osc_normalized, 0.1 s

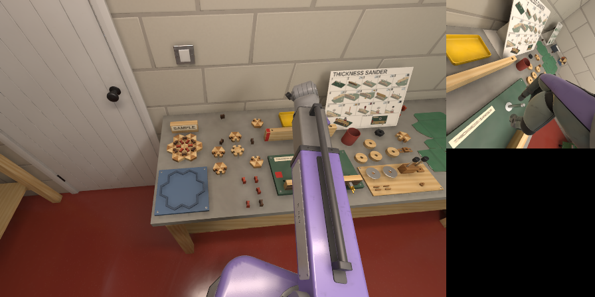R 680 48 186, -21 -3 -98, 64 -76 -12, 15, tips 15 23 122, 15 71 123, 6 36 87, -8 31 78, -19 32 70. Base. Camera 27 196 828, 57 20 -80, 33 -94 0

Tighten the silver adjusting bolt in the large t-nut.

[-0.011, -0.149, -0.041, -0.015, 0.023, -0.038, 0.66, 0.000, 0.000, 0.000, 0.000, 0.000, 0.000, 0.000, 0.000, 0.000, 0.000, 0.000, 0.000, 0.000, 0.000, 0.000, 0.000, 0.000, 0.000]
